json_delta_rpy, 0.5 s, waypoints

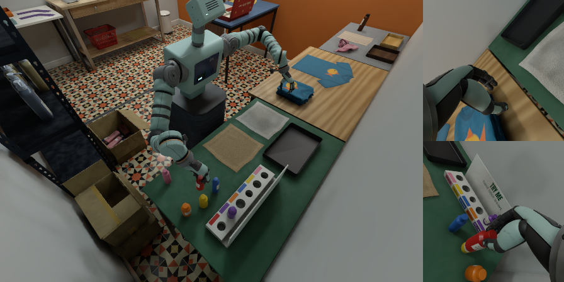R 507 -461 188, -2 0 -100, 95 31 -1, 13, tips 12 24 104, 19 49 106, 3 50 105. L 440 378 125, 0 0 -100, -100 0 0, 39, tips 13 -14 104, 18 -65 105, 4 -65 105. Base. Camera 777 -708 848, -42 48 -77, 74 67 1

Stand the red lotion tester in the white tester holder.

{"right": {"position": {"x": 111.8, "y": -32.3, "z": 18.7}, "rotation": {"roll": -0.4, "pitch": -1.0, "yaw": -11.1}, "grip": 0.00, "thumb": {"thumb_x": 3.8, "thumb_y": 17.1, "thumb_z": -5.1}, "index": {"index_x": -2.2, "index_y": -13.1, "index_z": -5.9}, "middle": {"middle_x": 0.4, "middle_y": -4.5, "middle_z": -1.8}}, "left": {"position": {"x": 0.0, "y": 0.1, "z": -0.1}, "rotation": {"roll": -0.1, "pitch": 0.0, "yaw": 0.0}, "thumb": {"thumb_x": 0.1, "thumb_y": 0.3, "thumb_z": 0.0}, "middle": {"middle_x": 0.0, "middle_y": 0.2, "middle_z": 0.0}}, "base": {"forward": 0.0, "left": 0.1, "turn_left": 0.0}}
